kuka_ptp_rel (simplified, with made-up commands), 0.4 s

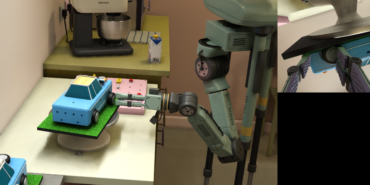R joints -108 29 65 136 -84 -58 39, 662 159 987, 92 -39 1, 38 89 26, 50. Torso joints 612. Base. Camera 1087 1669 1662, -29 -88 -38, -96 29 5

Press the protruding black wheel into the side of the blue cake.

PTP_REL {A1 -0.89, A2 -1.61, A3 1.05, A4 2.06, A5 3.51, A6 -0.03, A7 -1.93}
